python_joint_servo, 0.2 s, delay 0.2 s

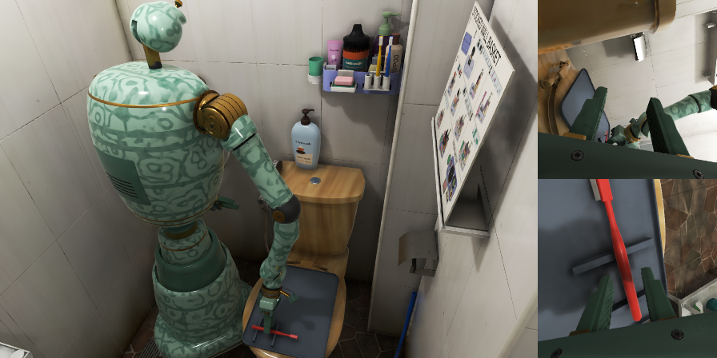R joints 10 39 -100 55 61 -36 -48, -43 -397 36, -45 -14 -88, -84 -27 47, 32. L joints 4 3 -26 45 143 -80 121, 261 -27 212, 18 -98 0, -45 -8 89, 45. Torso joints 325. Base. Camera -608 -885 1228, 64 49 -60, 56 -83 -7
right.servo_j([0.179, 0.685, -1.746, 0.965, 1.057, -0.635, -0.839])
right.gripper.move(0.032)
left.servo_j([0.072, 0.055, -0.460, 0.781, 2.500, -1.403, 2.107])
left.gripper.move(0.045)
torso.move(0.325)
base.move(0.000, 0.000, 0.000)

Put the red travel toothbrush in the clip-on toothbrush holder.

right.servo_j([0.168, 0.653, -1.747, 0.899, 1.081, -0.604, -0.884])
left.servo_j([0.072, 0.055, -0.460, 0.780, 2.501, -1.404, 2.107])
